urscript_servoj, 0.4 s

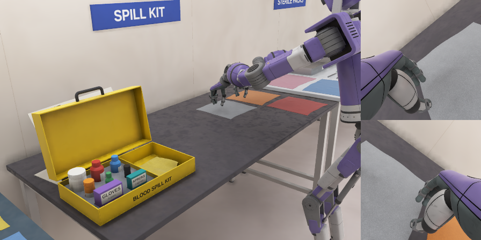R joints 80 27 -77 70 34 -57 57, 638 -125 67, 2 0 -100, 100 -5 2, 36, tips 15 22 124, 24 72 126, 6 72 125, -10 40 66. L joints 76 18 -65 61 33 -55 41, 655 83 67, 1 0 -100, -100 9 -1, 36, tips 15 -21 124, 23 -72 125, 6 -73 125, -10 -40 66. Torso joints 483. Base. Camera -435 1577 649, 64 -69 -35, -74 -67 -4
servoj([1.4006, 0.4626, -1.3412, 1.2244, 0.5991, -0.9878, 0.9984]) # right
rq_move(160) # right
set_thumb([0.015, 0.022, 0.124]) # right
set_index([0.024, 0.072, 0.126]) # right
set_middle([0.006, 0.072, 0.125]) # right
set_ring([-0.010, 0.040, 0.066]) # right
servoj([1.3348, 0.3090, -1.1403, 1.0642, 0.5769, -0.9640, 0.7140]) # left
rq_move(159) # left
set_thumb([0.015, -0.021, 0.124]) # left
set_index([0.023, -0.072, 0.125]) # left
set_middle([0.006, -0.073, 0.125]) # left
set_ring([-0.010, -0.040, 0.066]) # left
set_torso([0.483])
set_base([0.000, 0.000, 0.0000])

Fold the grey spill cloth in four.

servoj([1.3801, 0.3743, -1.3367, 1.0415, 0.5807, -0.8985, 0.9810]) # right
rq_move(159) # right
set_thumb([0.015, 0.021, 0.124]) # right
set_middle([0.006, 0.073, 0.125]) # right
servoj([1.3346, 0.2179, -1.1412, 0.8646, 0.5671, -0.8492, 0.6738]) # left
set_thumb([0.015, -0.022, 0.124]) # left
set_index([0.023, -0.073, 0.125]) # left
